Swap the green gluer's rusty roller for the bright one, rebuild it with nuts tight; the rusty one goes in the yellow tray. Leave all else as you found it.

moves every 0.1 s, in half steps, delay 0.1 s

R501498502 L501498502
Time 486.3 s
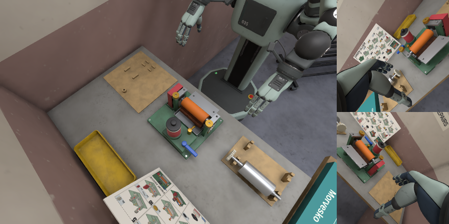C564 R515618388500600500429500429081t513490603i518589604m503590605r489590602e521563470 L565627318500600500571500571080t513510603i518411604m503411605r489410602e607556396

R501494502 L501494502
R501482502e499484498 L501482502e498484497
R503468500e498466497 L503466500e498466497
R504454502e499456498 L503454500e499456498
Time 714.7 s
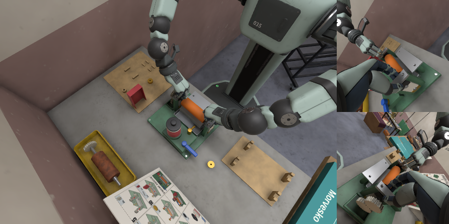C564 R504645340500600499569499428019t512520605i519552605m505552606r491536547e504559414 L531647310500600501569500428018t512479605i520448606m506448605r492464547e603559308

Rt500497500i500504500m500503500 Lt500503500i499496500m500496500
Rt500494499i500508500m500509499r500499503 Lt500507499i500492499m500492499r500501503
Rt501493499i500510500m500511499r500498505 Lt500508499i501489499m500490500r500501504
Rt501497500r500498506 Lt500505499r500501504
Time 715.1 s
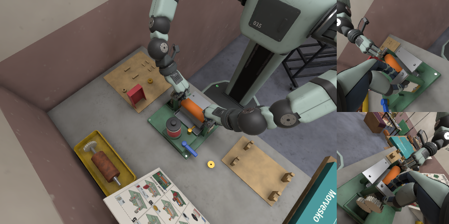C564 R504645340500600499569499428025t512518605i519556605m505555606r492536548e504559414 L531647309500600501569500428025t512482605i519444606m506444605r492464547e603559308

Rt501499500m500504500 Lt500501500r500501505
Rr500500503 Lr500501504
Rt500501500i500501501r500500502 Lt500498500r500501503
Rr500500502 L501494501r500500502
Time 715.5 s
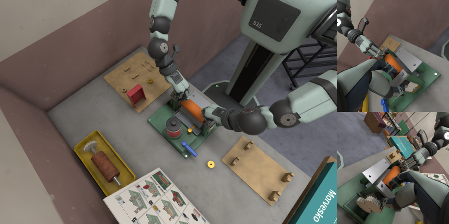C564 R504645340500600499569499428036t512514605i519563605m505563605r492534554e504559414 L531647310500600501569500428037t512486604i520436605m506437605r492466553e603559308

R503496503 L501488501
R503486503501500501500 L503480503
R499476504 L503472500
R488470516500502500500 L503464491500498500500
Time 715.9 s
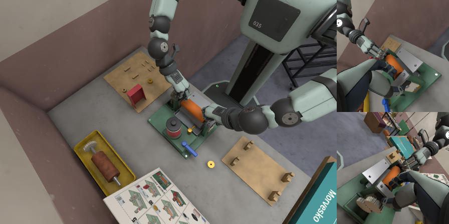C564 R504644340500600499569500428036t512515605i520564606m505563605r492534555e504559414 L531645310500600501569500428036t512485604i520436605m506437605r492466555e604558309

R472474534500504500500 L502464477500496500500
R451492556500506500500 L503478453500494500500
R433510572500508500500 L503500429500492500500
R424528582501510499500 L502528412500492500500
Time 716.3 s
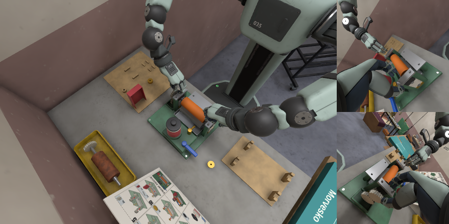C564 R498640347500600499567500426036t512515605i519564606m505563605r492534555e504556420 L532638304500600501571500430036t512485604i520436605m506437605r492466555e606556308

R422538584501510499500 L501550408500490500500
R425546581501510501500 L503566415499490501500
R429552579501510501500 L504576425499490501500
R439560572501508501500 L504580443499492501500
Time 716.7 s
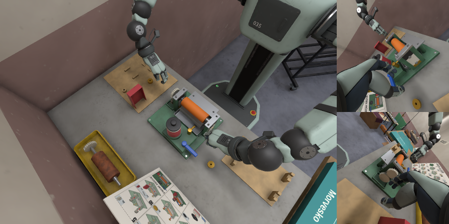C564 R481648364500600500561500421036t512515605i519564606m505563605r492534555e498560430 L532648284500600501576500435036t512485604i520436605m506437605r492466555e604570301

R446566561501508501500 L503580459499492501500
R463562542 L502568474499492501500
R482550522500504500500 L502550489500494500500
R495532509 L501532499
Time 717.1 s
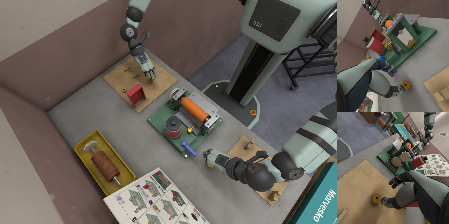C564 R469662376500600500557500418036t512515605i519564606m505563605r492534555e493570434 L532665275500600501580500440036t512485604i520436605m506437605r492466555e601585298

R503518503 L503518503
R503508500 L503508503
hold
R503500500
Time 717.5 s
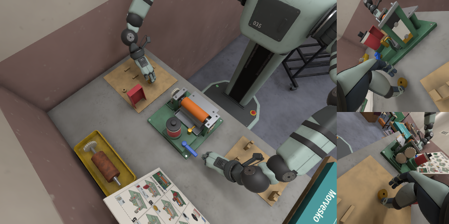C564 R468667378500600500556500417036t512515605i519564606m505563605r492534555e492574434 L532670274500600501581500441036t512485604i520436605m506437605r492466555e600589297

hold
hold
R501500501 L501502501
R501510501 L501512499
R501522501500502500500 L500524497
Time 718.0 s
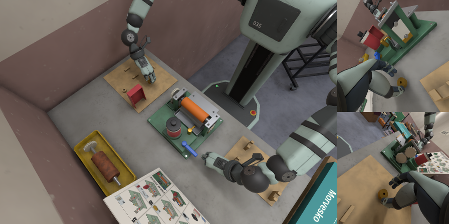C564 R468668377500600500556500417036t512515605i519564606m505563605r492534555e491574434 L532671274500600501581500441036t512485604i520436605m506437605r492466555e600590297

R501530501 L499530499
R501528501 L500528500
R501516501 L503516503
hold
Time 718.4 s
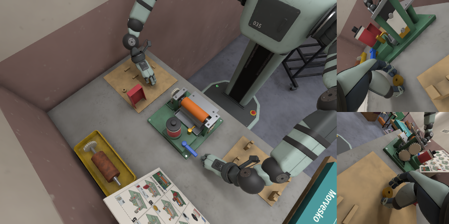C564 R468673377501600500555500416036t512515605i519564606m505563605r492534555e490578433 L532677273500600501580500441036t512485604i520436605m506437605r492466555e598596298

R504498501 L504496501
hold
Rt500503500i500497500m500499500 Lt500499500i500502500m500502500
Rt500506500i500494500m500495500 Lt500496500i500505500m500505500
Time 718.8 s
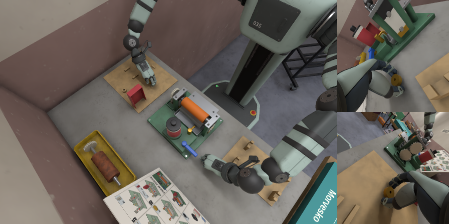C564 R468674378500600500555500416036t512515605i519564606m505563605r492534555e490578432 L532677273500600501581500441036t512485604i520436605m506437605r492466555e599596298

Ri500494500 Lm500506500
Rt500505499i500494499m500495500 Lt500496500i500505500m500506500
Rt500505500i500493500m500495500 Lt500496500i500505500m500506500
Rt500505500m500495500 Li500505500m500506500
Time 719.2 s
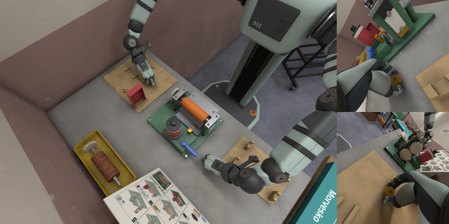C564 R468674377501600500555500416025t513520605i519557606m505559605r492534555e490578432 L532677273500600501581500441027t512481604i520441605m506443606r492466555e599596298

Rt500499500i500499500m500499500 Lt500499500i500505500m500501499
Rt501506498i500498499m500498499r500500499 Lt500501500i500505500
Rt501513496i499495498m500495498r500500497 Lt500499500i500501500m499503499
Rt502518494i499492497m500493497 Lt501491499i499502499m499506499r500500499
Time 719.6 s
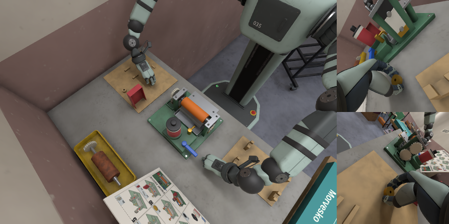C564 R468674377501600500555500416022t513521605i520555606m505557605r492534555e490578432 L532677273500600501581500441023t512481604i520446606m506445605r492466555e599596298

Rt501516495 Lt501485497i499504498m499508498r500500497
Rt501516495i499491497m500491497r500500498
Rr500500498 Li500506499m500508498
R501488501r500500498 L503490503t501487497m500508497r500500498
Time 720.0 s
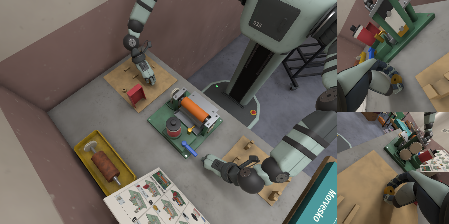C564 R468674377501600500555500416019t513524604i520554605m506556605r492534552e490578432 L532677273500600501581500441020t513479605i520447605m505446606r492466553e599596298

R501476501499498501500r500500498 L503478503499496501500r500500498
R503462500499488501500 L503460503500482500500t500486496i499505498m500509496r500500498
R506450497500476500500r500501498 L503442503500466500500t500485496r500500498
R512430490501462501500 L502424504500448500500r500500498
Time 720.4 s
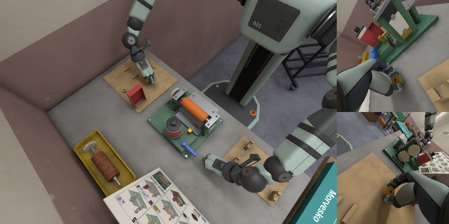C564 R468670377500600500558500418019t513523604i520554605m506556605r492534550e491576433 L532673273500600501584500446020t513480605i520447605m505447606r492466551e600590297

R518416481501452501500 L502410507500434500500t500484495i499506498r500500498e543400510
R526410469501446499500r500501498 L502400513500428500500t501483495m500510496r500499498
R535412459501442499500 L503398517500426500500t501482495i499507498
R543422447500440500500 L499400524501426499500
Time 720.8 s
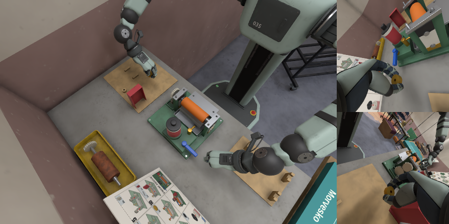C564 R472651372500600500585500447019t513523604i520554605m506556605r492535548e496568425 L532652275500600500600500496019t513479604i520447605m506447606r492465548e611563302

R547432440500442500500 L498404531501426499500r500499499
R553442434501442499500 L497410544501426499500
R557450430501442499500 L495420558500426500500
R561460426500442500500e530524418 L493444575500424500500
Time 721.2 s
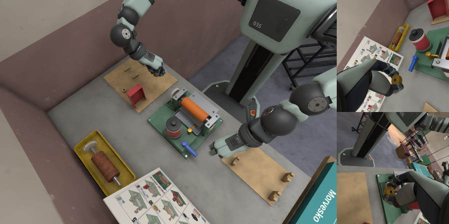C564 R482637359500600500599500489019t513523604i520554605m506556605r492536547e500569411 L531632283500600501587500549019t513479604i520448605m506447606r492464547e612546315

R562470424500442500500 L490470587501424499500
R562484427500446500500 L492510585501426499500
R557500433500450500500 L491544574501430499500
R541514450500460500500 L493556548501442499500
